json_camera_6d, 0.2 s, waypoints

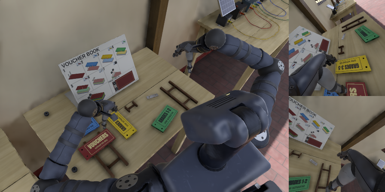R 174 -154 943, -10 63 77, -47 -71 52, 96, tips 15 -12 123, 21 106 124, 4 106 125, -13 107 122, -28 104 102. L -165 105 980, -2 65 76, -38 70 -61, 87, tips 15 4 124, 21 -98 125, 4 -98 125, -12 -98 122, -27 -95 107. Base. Camera 928, 10 -63 -77
{"right": {"position": [0.174, -0.154, 0.943], "rotation": [-0.876, 0.316, -0.365, -0.473, -0.714, 0.517], "gripper": 0.096, "thumb": [0.015, -0.012, 0.123], "index": [0.021, 0.106, 0.124], "middle": [0.004, 0.106, 0.125], "ring": [-0.013, 0.107, 0.122], "little": [-0.028, 0.104, 0.102]}, "left": {"position": [-0.165, 0.105, 0.980], "rotation": [0.926, 0.302, -0.228, -0.378, 0.699, -0.607], "gripper": 0.087, "thumb": [0.015, 0.004, 0.124], "index": [0.021, -0.098, 0.125], "middle": [0.004, -0.098, 0.125], "ring": [-0.012, -0.098, 0.122], "little": [-0.027, -0.095, 0.107]}, "base": [0.000, 0.000, 0.000]}

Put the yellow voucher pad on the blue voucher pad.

{"right": {"position": [0.174, -0.155, 0.942], "rotation": [-0.876, 0.316, -0.365, -0.473, -0.714, 0.517], "gripper": 0.096, "thumb": [0.015, -0.012, 0.123], "index": [0.021, 0.106, 0.124], "middle": [0.004, 0.106, 0.125], "ring": [-0.013, 0.107, 0.122], "little": [-0.028, 0.104, 0.102]}, "left": {"position": [-0.143, 0.105, 0.989], "rotation": [0.855, 0.401, -0.328, -0.518, 0.640, -0.567], "gripper": 0.087, "thumb": [0.015, 0.004, 0.124], "index": [0.021, -0.098, 0.125], "middle": [0.004, -0.099, 0.125], "ring": [-0.012, -0.098, 0.122], "little": [-0.028, -0.099, 0.105]}, "base": [0.000, 0.000, 0.000]}
